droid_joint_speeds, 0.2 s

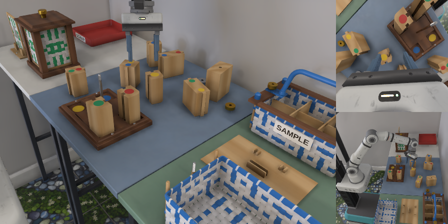R joints -19 34 83 -11 76 -36, 597 141 153, -15 -25 -96, -86 52 0, 63. Torso joints 421. Base. Camera 164 -538 517, 50 65 -57, 80 -60 2

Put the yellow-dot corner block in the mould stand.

[-0.25, 0.56, -0.64, -0.62, 0.45, -0.48, 0.43, 0.000, 0.000, 0.000, 0.00]
